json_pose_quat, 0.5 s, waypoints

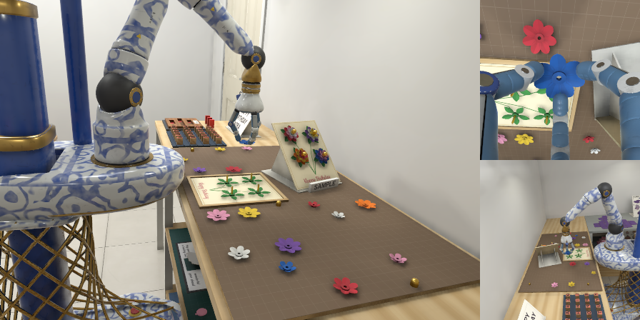R 442 98 128, 0 1 -100, 91 -41 0, 37, tips 0 -27 146, 23 14 147, -22 13 147. Base. Camera 108 -894 402, 29 90 -32, 96 -28 7
{"arm": {"position": [0.442, 0.098, 0.128], "rotation": [0.003, -0.841, -0.541, -0.004], "gripper": 0.037, "thumb": [0.000, -0.027, 0.146], "index": [0.023, 0.014, 0.147], "middle": [-0.022, 0.013, 0.147]}, "base": [0.000, 0.000, 0.000]}

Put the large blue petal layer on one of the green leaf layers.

{"arm": {"position": [0.356, -0.079, 0.106], "rotation": [0.002, -0.856, -0.517, 0.002], "gripper": 0.023, "thumb": [0.000, -0.023, 0.145], "index": [0.018, 0.010, 0.145], "middle": [-0.016, 0.010, 0.144]}}
